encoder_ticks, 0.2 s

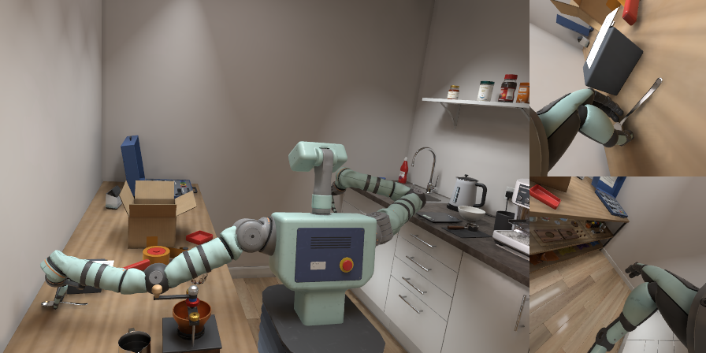R joints 89 85 -54 125 107 -91 82, 483 -217 241, -1 0 -100, 98 17 -1, 81, tips 13 -31 89, 18 110 90, 4 110 91. L joints -7 60 73 45 95 -95 -52, 175 823 14, 0 23 -97, -100 0 0, 28, tips 13 -19 104, 17 -62 106, 3 -58 105. Torso joints 196. Base. Camera -1052 513 733, 94 -26 -21, -25 -96 9
3058,3010,1437,3469,3266,1007,2986,81,13,-31,89,18,110,90,4,110,91,1966,2729,2874,2562,3128,971,1453,28,13,-19,104,17,-62,106,3,-58,105,196,0,0,2048

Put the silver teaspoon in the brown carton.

3060,3009,1436,3470,3267,1005,2988,81,12,-31,89,18,110,89,4,110,91,1966,2730,2872,2557,3124,972,1449,18,13,-23,104,18,-55,106,3,-53,105,196,0,0,2048
